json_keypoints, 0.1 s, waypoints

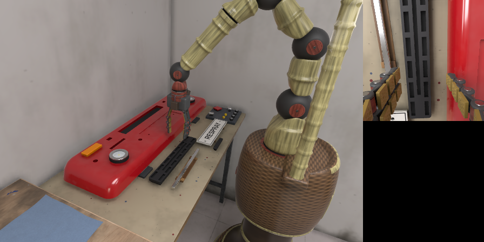R 480 103 930, 1 -1 -100, 100 1 1, 72. Base. Camera 69 958 1471, 37 -81 -46, -90 -43 3
{"arm": {"points": [479.3, 104.4, 1049.5, 434.2, 102.7, 929.3, 525.9, 103.2, 929.9]}, "base": [0.0, 0.0, 0.000]}

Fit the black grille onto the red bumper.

{"arm": {"points": [464.7, 147.0, 994.6, 419.2, 145.4, 874.4, 510.9, 145.9, 874.7]}, "base": [0.1, 0.0, 0.000]}
